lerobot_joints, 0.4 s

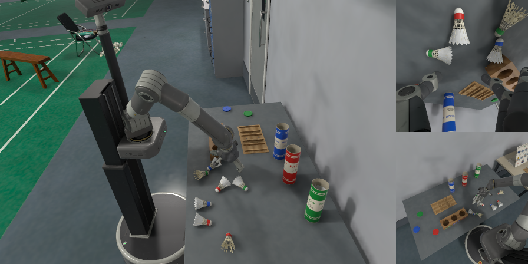R joints 51 41 42 119 -17 33 -154, 537 -27 147, 11 36 -93, -72 67 17, 91, tips 0 -58 176, 30 125 157, 0 56 178, -30 125 157. Torso joints 777. Base. Camera 580 -1068 1133, -16 79 -59, 99 12 -9
{"j1.pos": 51.3, "j2.pos": 40.5, "j3.pos": 42.1, "j4.pos": 119.0, "j5.pos": -16.6, "j6.pos": 33.1, "j7.pos": -153.8, "grip.pos": 60, "thumb_x.pos": 0.0, "thumb_y.pos": -58.1, "thumb_z.pos": 176.0, "index_x.pos": 30.3, "index_y.pos": 124.5, "index_z.pos": 157.1, "middle_x.pos": 0.0, "middle_y.pos": 56.0, "middle_z.pos": 178.3, "ring_x.pos": -30.3, "ring_y.pos": 124.7, "ring_z.pos": 156.9, "t1.pos": 776.6, "forward.pos": 0.0, "left.pos": 0.0, "turn_left.pos": 0.0}

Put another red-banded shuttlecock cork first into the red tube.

{"j1.pos": 41.7, "j2.pos": 44.4, "j3.pos": 32.2, "j4.pos": 115.3, "j5.pos": -25.8, "j6.pos": 39.6, "j7.pos": -152.0, "grip.pos": 60, "thumb_x.pos": 0.0, "thumb_y.pos": -58.7, "thumb_z.pos": 175.9, "index_x.pos": 30.3, "index_y.pos": 124.7, "index_z.pos": 157.4, "middle_x.pos": 0.0, "middle_y.pos": 55.9, "middle_z.pos": 178.3, "ring_x.pos": -30.3, "ring_y.pos": 124.7, "ring_z.pos": 156.9, "t1.pos": 776.7, "forward.pos": 0.2, "left.pos": 0.0, "turn_left.pos": 0.0}
